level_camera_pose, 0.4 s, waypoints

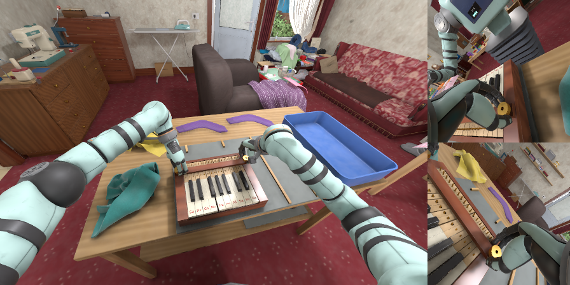R 143 458 396, 1 100 0, -39 0 92, 25, tips 13 21 104, 20 59 105, 5 59 105. L -113 458 336, -1 100 0, -71 -1 71, 25, tips 13 -20 105, 21 -58 105, 5 -57 104. Base. Head -12 33. Camera 546, 2 69 72, 100 -4 0
R536614349501600500461500592025t500500500i500500500m500500500 L472615334499600500429499571025t500500500i500500500m500500500 B500500500 E500500

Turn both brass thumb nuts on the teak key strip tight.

R536614349501600500422500563031t500497500i500502500m500503499 L471615334500600500400500494032t500503500i500497500m500496501 E501500
